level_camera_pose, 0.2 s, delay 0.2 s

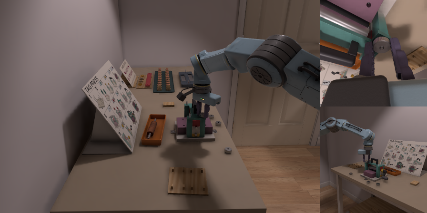R 147 409 849, -1 100 -1, 66 0 -75, 24. Base. Camera 529, -1 41 91, 100 3 0
R537602462499600499566500425024 B500500500

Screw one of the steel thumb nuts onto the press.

R539603463500600499521499402000
